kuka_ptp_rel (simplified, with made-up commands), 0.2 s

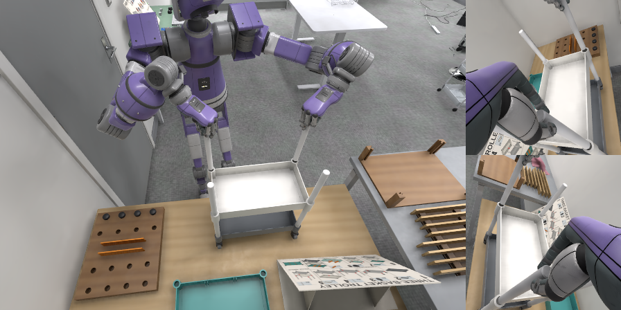R joints 78 32 -35 119 71 -100 16, 432 -66 475, 0 0 -100, 64 76 0, 6, tips 15 30 124, 16 58 126, 6 45 63, -10 43 56. L joints 86 56 -42 89 101 -92 -38, 488 254 476, 0 0 -100, -34 94 0, 6, tips 17 -32 124, 16 -59 126, 7 -45 63, -10 -43 56. Torso joints 499. Base. Camera 940 -133 989, -61 18 -77, 29 96 0

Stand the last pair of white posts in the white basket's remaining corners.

R: PTP_REL {A1 -0.32, A2 0.06, A3 -0.09, A4 0.23, A5 -0.21, A6 0.17, A7 0.04}
R: GRIP(0.0)
L: PTP_REL {A1 -0.29, A2 0.12, A3 0.01, A4 0.22, A5 -0.02, A6 0.22, A7 -0.03}
L: GRIP(0.0)
